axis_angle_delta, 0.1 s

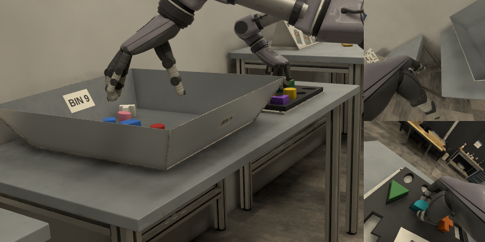R 182 -541 765, -2 -1 -100, -85 52 1, 24, tips 14 27 124, 22 66 126, 5 66 126, -12 43 56, -28 40 51. L 487 386 956, 0 0 -100, -100 0 0, 96, tips 15 12 123, 26 -105 124, 5 -106 125, -16 -106 122, -40 -102 103. Base. Camera 328 1313 1149, 10 -96 -26, -99 -9 -6

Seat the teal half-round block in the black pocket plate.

right position: 0.4 0.2 3.4; rotation: 0.00 0.00 -1.00 1.0; gripper: 3.8; thumb: 0.0 -0.8 0.0; index: 0.1 0.8 0.0; middle: 0.0 0.8 0.0; ring: 0.0 -0.2 0.5; little: 0.0 -0.2 0.4
left position: 0.0 0.0 0.0
base: 0.0 0.0 0.0
